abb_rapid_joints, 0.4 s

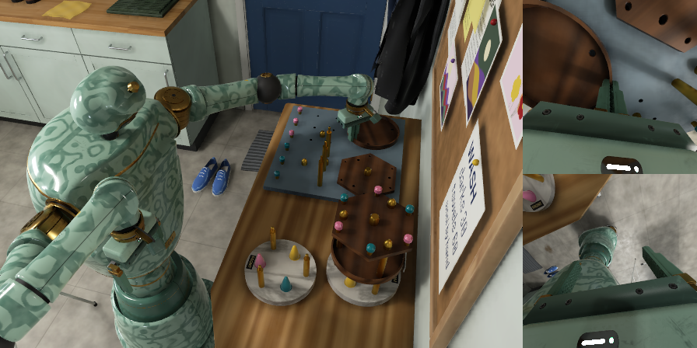R joints 137 56 -90 141 -89 114 -132, 274 -200 245, 0 0 -100, 0 -100 0, 110. L joints 81 57 -63 43 110 -110 -24, 529 604 36, 0 1 -100, -68 -74 -1, 3. Torso joints 295. Base. Camera 744 -541 1016, -32 63 -71, 91 41 -5
T_ROB_R: MoveAbsJ [137.4,56.1,-89.6,140.9,-89.1,114.4,-131.8], vmax, fine, tool0;
T_ROB_R: g_MoveTo 110.0;
T_ROB_L: MoveAbsJ [81.0,57.4,-63.1,42.6,110.1,-110.2,-24.1], vmax, fine, tool0;
T_ROB_L: g_MoveTo 3.4;
Set_torso [295.5];
Set_base [0.0,0.0,0.0];

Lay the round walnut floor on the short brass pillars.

T_ROB_R: MoveAbsJ [137.5,56.2,-89.5,141.0,-89.1,114.5,-131.7], vmax, fine, tool0;
T_ROB_L: MoveAbsJ [82.0,58.2,-63.0,44.9,111.3,-112.6,-21.9], vmax, fine, tool0;
T_ROB_L: g_MoveTo 0.4;
Set_base [0.0,-0.2,0.0];
